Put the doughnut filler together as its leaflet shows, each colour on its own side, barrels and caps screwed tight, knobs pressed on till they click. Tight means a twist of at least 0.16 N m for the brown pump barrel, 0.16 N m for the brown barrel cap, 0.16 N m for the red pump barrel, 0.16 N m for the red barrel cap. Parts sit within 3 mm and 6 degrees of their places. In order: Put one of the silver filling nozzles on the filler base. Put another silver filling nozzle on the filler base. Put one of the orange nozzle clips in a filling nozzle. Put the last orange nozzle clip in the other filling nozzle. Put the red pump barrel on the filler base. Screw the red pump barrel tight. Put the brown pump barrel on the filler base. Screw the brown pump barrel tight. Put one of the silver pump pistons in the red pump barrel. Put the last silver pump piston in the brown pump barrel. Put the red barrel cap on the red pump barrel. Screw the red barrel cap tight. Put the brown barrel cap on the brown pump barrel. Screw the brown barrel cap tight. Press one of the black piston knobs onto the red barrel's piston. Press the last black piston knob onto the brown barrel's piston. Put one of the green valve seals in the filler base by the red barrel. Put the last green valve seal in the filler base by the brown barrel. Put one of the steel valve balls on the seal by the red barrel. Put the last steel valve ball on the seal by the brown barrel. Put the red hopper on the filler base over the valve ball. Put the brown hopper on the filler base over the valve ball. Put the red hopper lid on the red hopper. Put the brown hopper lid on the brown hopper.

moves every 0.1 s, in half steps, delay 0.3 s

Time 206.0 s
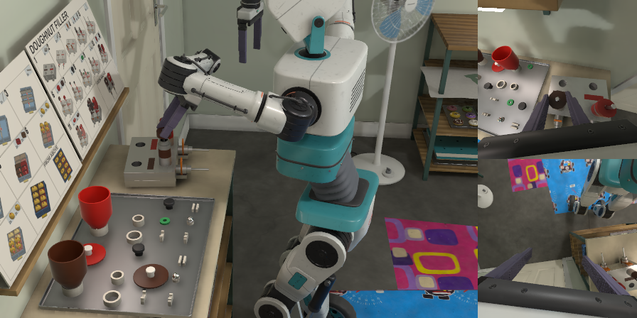C531 R511708773500600500463500407128e585635781 L441736682445582483470500595042e463661623

L500510500
L500510500
L500512500
L500512500
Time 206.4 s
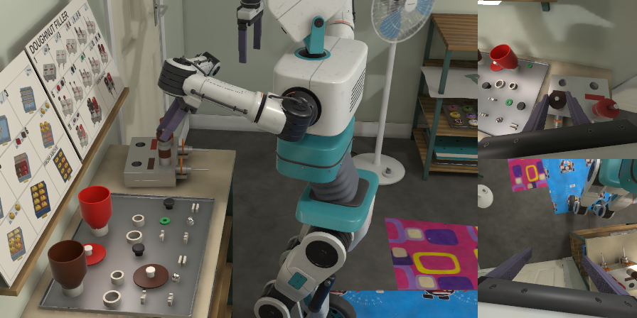C531 R511708773500600500463500407128e585635781 L441739682445582483470500595042e462663623

L500510500
L500508502
hold
L500500500
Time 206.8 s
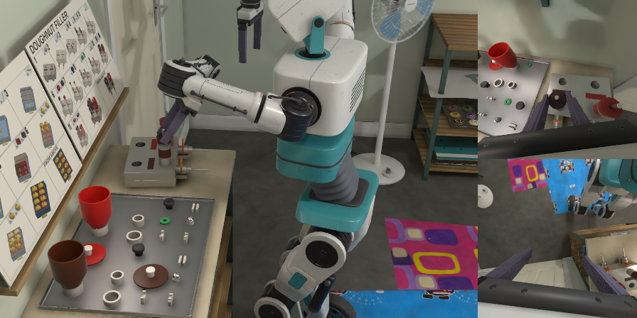C531 R511708773500600500463500407128e585635781 L441741682446582483470500595042e462664624

hold
hold
hold
hold
hold
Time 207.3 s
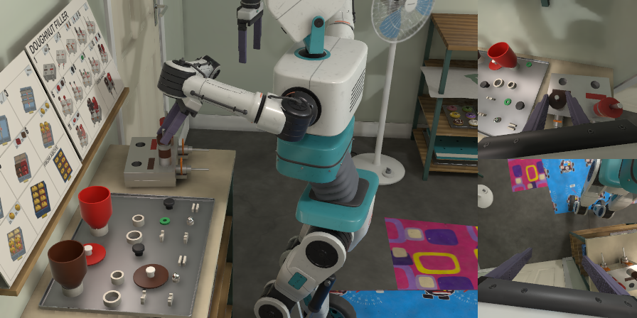C531 R511708773500600500463500407128e585635781 L441741682445582483470500595042e462664624

L500500502500500500518
hold
hold
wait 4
L500502500503500492500
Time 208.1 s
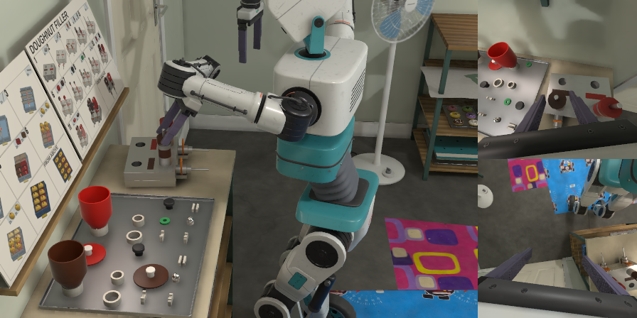C531 R511708773500600500463500407128e585635781 L441741683445582483470500595060e462664624

L502504500508500481500
L502504500509500473500
L502504500509500469500
L502504500509500469500
L504504500511500471500
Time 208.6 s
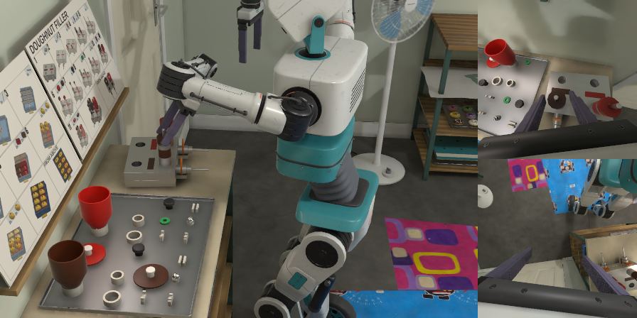C531 R511708773500600500463500407128e585635781 L441742683451586485470499595060e461665621

L504504500511500471500
L504502502509500471500
L504502502509500471500
L504502500509500471500
